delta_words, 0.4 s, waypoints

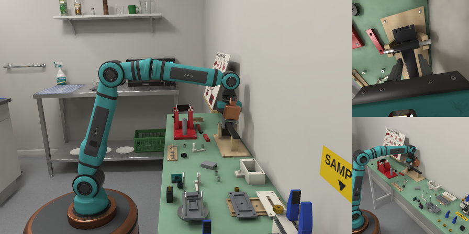R 249 403 1287, 0 100 0, 100 0 1, 41. Camera 490, -1 26 96, 100 3 0

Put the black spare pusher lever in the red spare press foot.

R up 2 close 40
